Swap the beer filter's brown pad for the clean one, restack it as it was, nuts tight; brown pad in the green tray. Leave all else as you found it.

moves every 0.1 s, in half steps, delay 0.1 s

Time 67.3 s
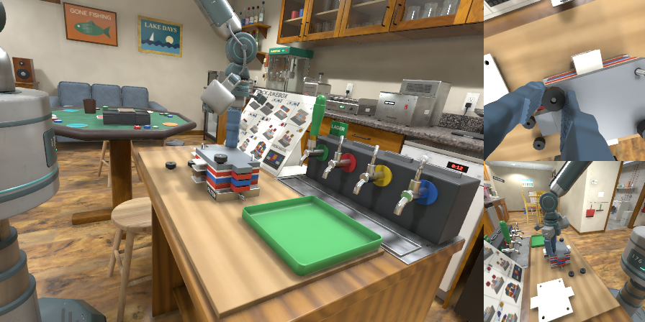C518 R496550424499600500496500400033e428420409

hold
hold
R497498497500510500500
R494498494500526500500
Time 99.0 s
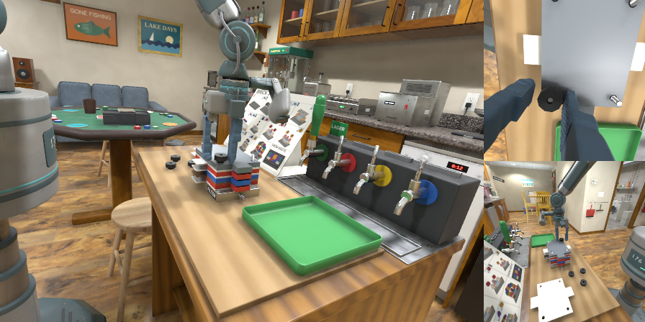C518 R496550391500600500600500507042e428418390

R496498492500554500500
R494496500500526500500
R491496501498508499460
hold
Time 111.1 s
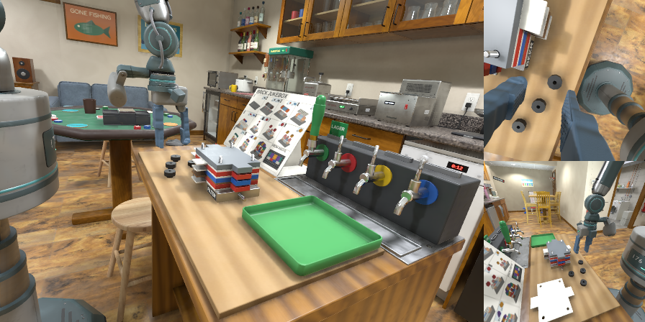C518 R452546410501600500414501449052e406398402

R585460455
R607486445499502502500
R610494444
R608496443
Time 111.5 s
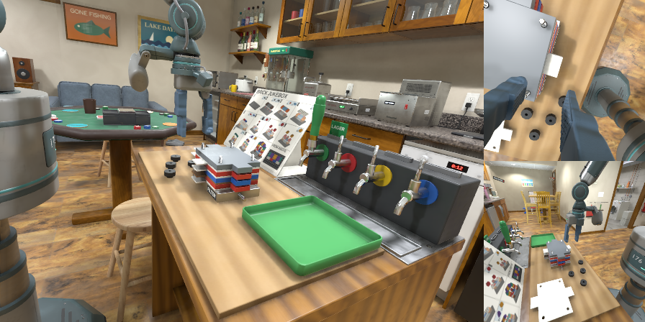C518 R470540401499600500414500449052e410400397

R607498445
R607500445
R600506447499502497500
R568522464
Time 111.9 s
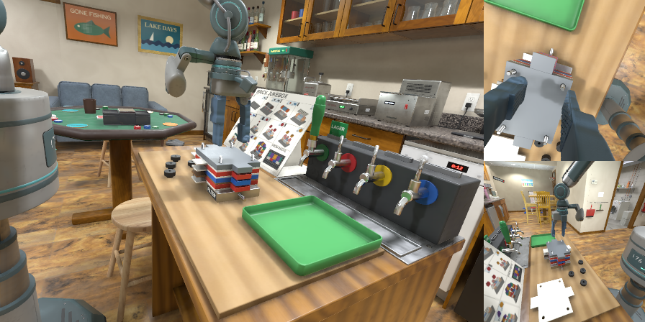C518 R493541389499600500414499449052e421410391

R533534483
R509524497
hold
hold
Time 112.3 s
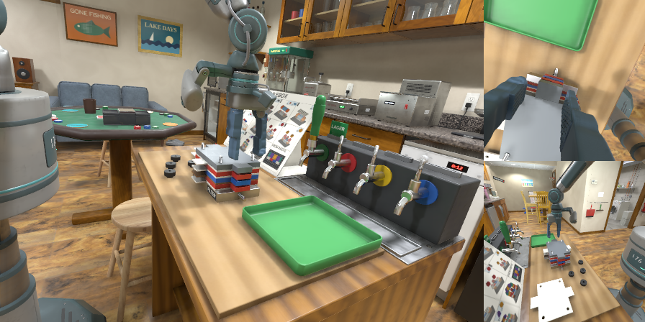C518 R500546385500600500413500450052e428419388

hold
R498514499
R498528499
R498536499
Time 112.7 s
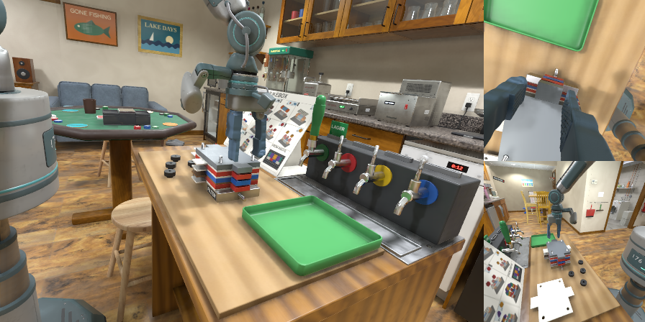C518 R500549385500600500413500450052e430421388

R497532501
R499522502
R503510503
R503502503
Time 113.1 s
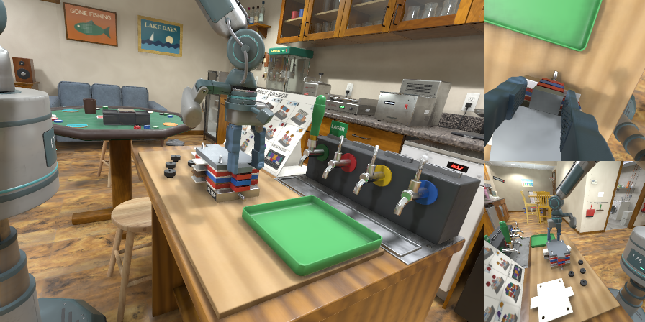C518 R501555385500600500413500450052e432424388

hold
hold
R496496501500500500460
R496496501500500500460
R498496499501500498460
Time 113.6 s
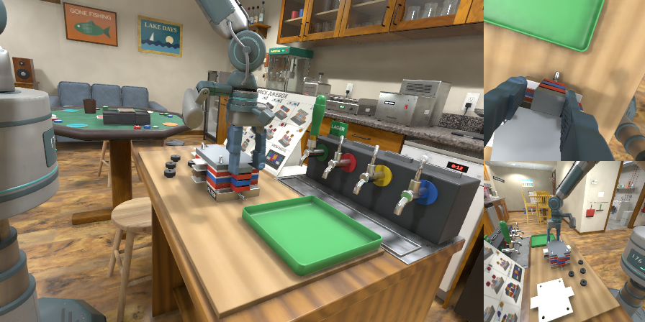C518 R501555386500600500413500450049e432424388

R498498499501500498460
R498498499500500500490
R497498501500500500490
R497496501500500500490
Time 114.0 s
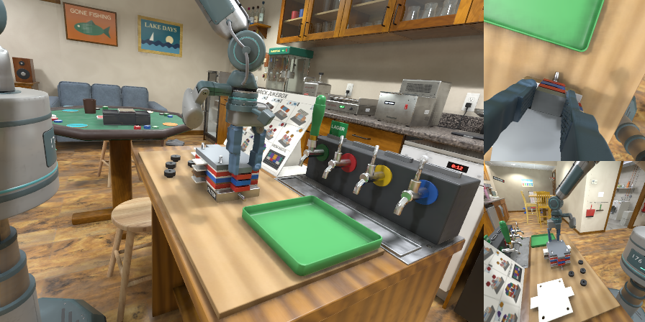C518 R501555386500600500413500450039e432424388

hold
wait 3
R497484501
R499470504
R499450504
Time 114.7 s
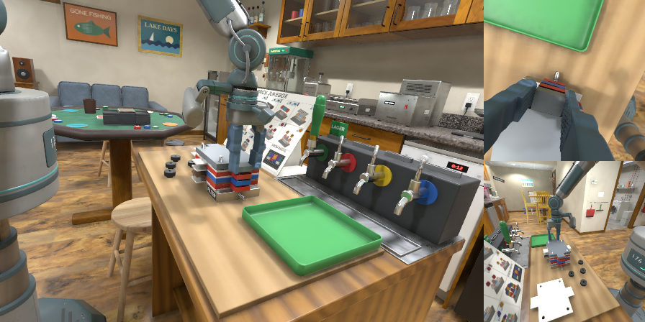C518 R501553386500600499413500450039e431423388

R497436497
R496432472
R497440441
R502464406
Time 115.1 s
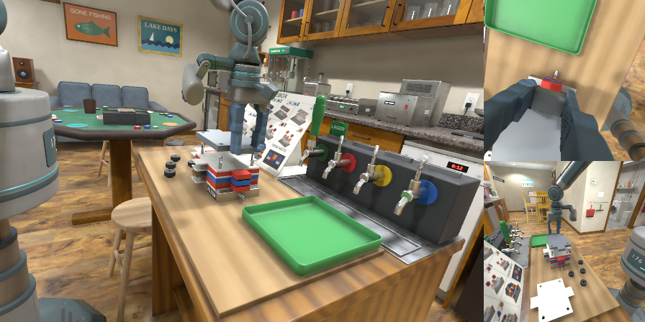C518 R501540380500600499413500450039e426416385

R500486385
R501496377
R501496377
R501496377
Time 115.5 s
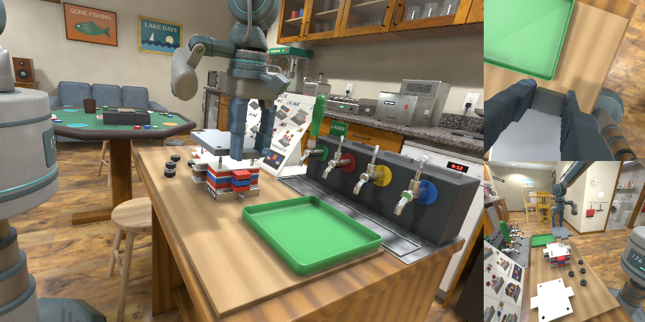C518 R502539357500600500413500450039e426418376

R499496376
R499496376
R499500380
R499526401
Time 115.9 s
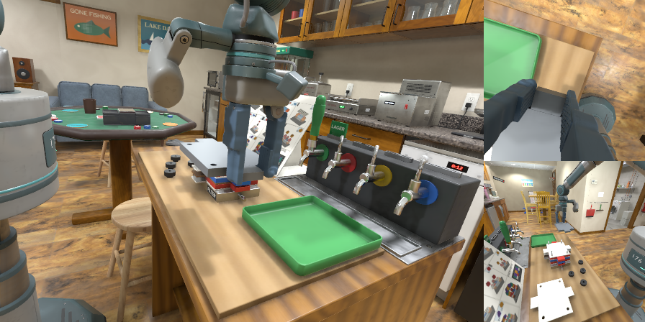C518 R503539327500600500413500450039e427426359

R499558429
R499582462
R499592489
R499590504
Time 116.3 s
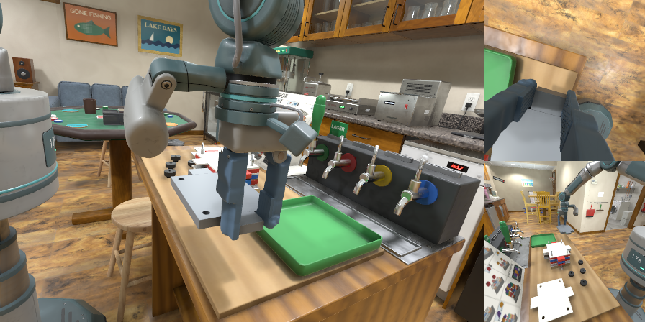C518 R503553317500600500413500450039e430435352

R496580505
R497554503
R497530501
R497510501
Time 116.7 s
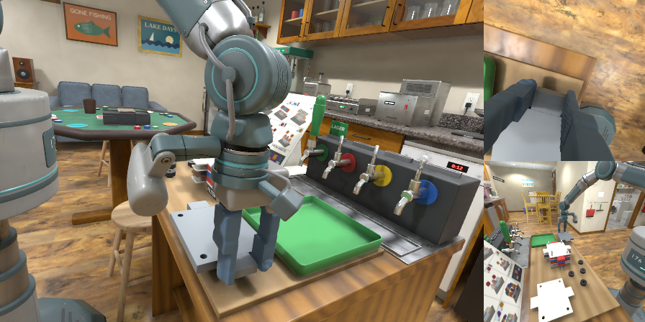C518 R503569317500600499413500450039e434447350

hold
hold
R496502501
R496510501
R496514501
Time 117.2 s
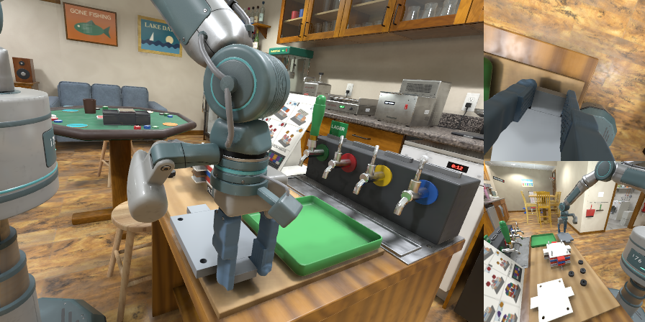C518 R503570317500600499413500450039e434448350

R497512501503498499500
R497506501
R496502501500500500512
hold
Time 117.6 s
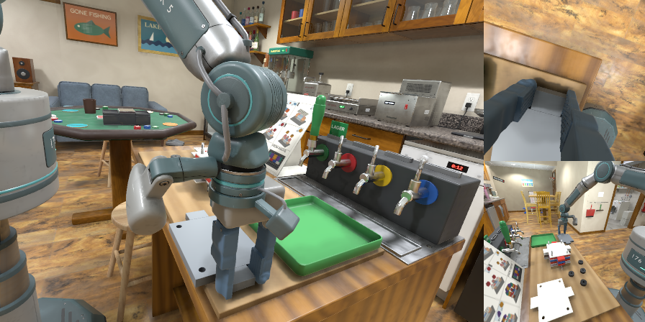C518 R503574317501600500414500449039e435449350

hold
R497496501
hold
hold
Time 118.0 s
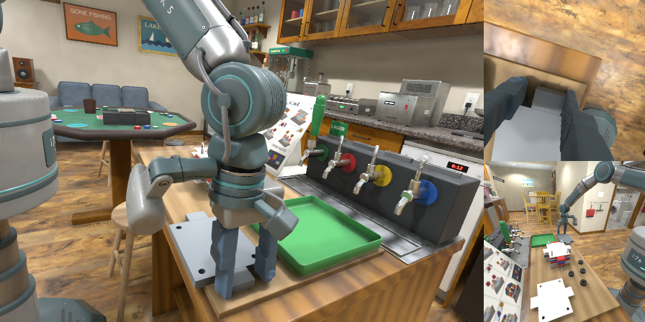C518 R503574317500600500414500450051e435450350

R494494498
R492488498
R494472498
R496454501
R496422501
